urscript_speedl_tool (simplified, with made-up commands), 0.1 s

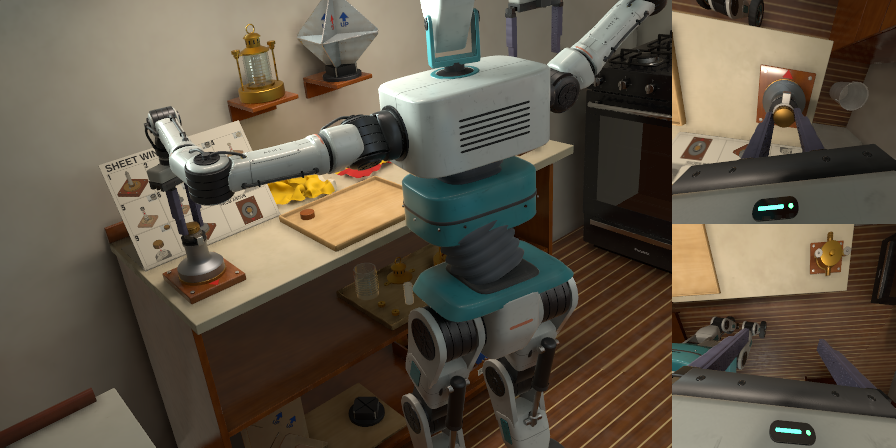R 472 431 1769, 0 100 0, 91 0 41, 128. L -438 645 1418, 0 100 0, -60 0 -80, 38. Base. Camera 1648, -6 44 90, 99 13 0

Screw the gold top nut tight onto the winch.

right: speedl(in_tool([0.000, 0.000, 0.000, 0.00, 0.00, 0.00]), a=5)
right: rq_move(0)
left: speedl(in_tool([0.000, 0.000, 0.000, 0.00, 0.00, 0.00]), a=5)
left: rq_move(157)
set_base([0.000, 0.000, 0.00])
